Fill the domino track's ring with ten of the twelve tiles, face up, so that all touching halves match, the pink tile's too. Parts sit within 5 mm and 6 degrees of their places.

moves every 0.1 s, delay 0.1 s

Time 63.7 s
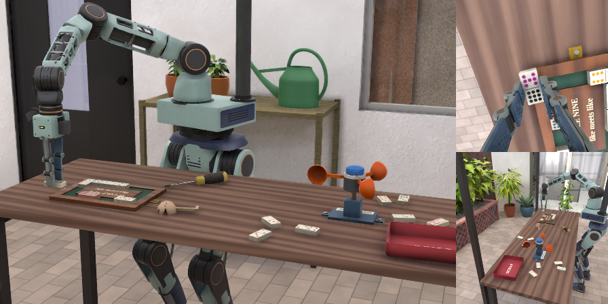C514 R381629697499600500534500594027e392523777

R522507510500503499500
R514507506
R506505502
hold
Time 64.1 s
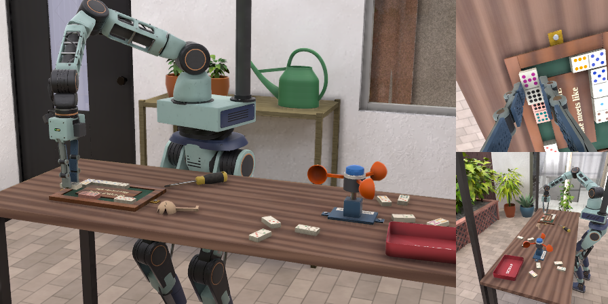C514 R388631700500600500536500593027e392521778

R500501500
hold
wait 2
R500503500500501500500
R500508499
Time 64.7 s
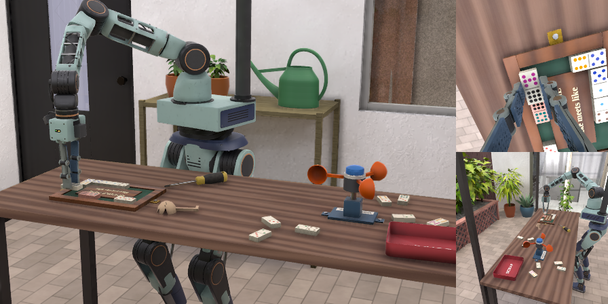C514 R388632700500600500536500593027e392521778

R501510499
R500510500
R500508500
R500506500
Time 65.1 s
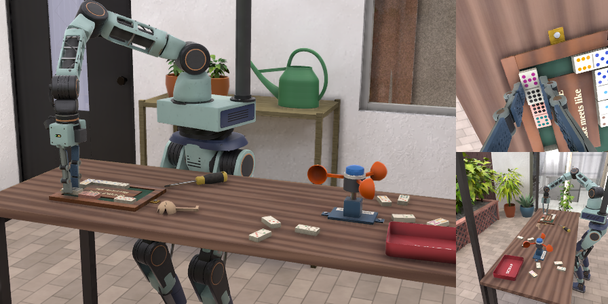C514 R388636700500600500537500593027e392523777

hold
hold
hold
R500501500500500500519
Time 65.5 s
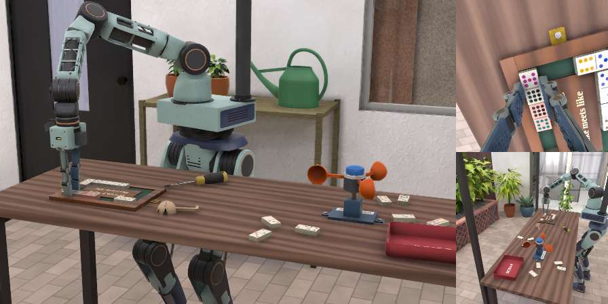C514 R388637700500600500537500593027e392524776

hold
hold
hold
R500499500
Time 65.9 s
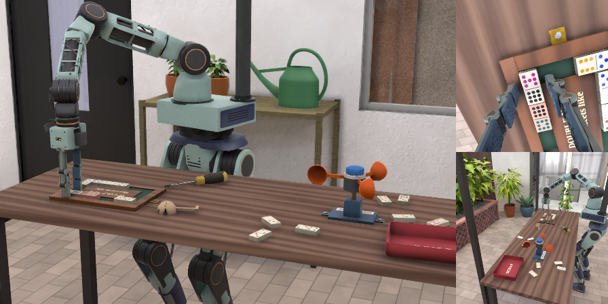C514 R388638700500600500537500593046e392524776

R500494500
R501488500
R508481497500503500500e504490501
R518477492500506500500e508486497
